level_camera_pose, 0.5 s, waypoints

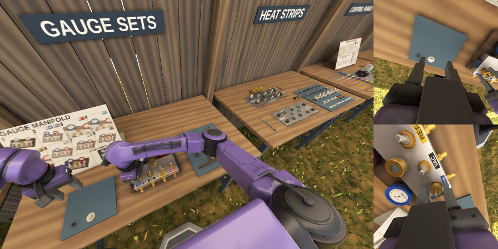R -225 576 222, 0 100 0, 14 0 -99, 36. L -430 502 144, 0 100 0, 82 0 57, 50. Base. Camera 644, 0 72 70, 100 0 0
R444644306500600500514500401036 L393625286500600500582500557050 B500500500

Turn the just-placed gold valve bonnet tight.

R444644306500600500514500401000
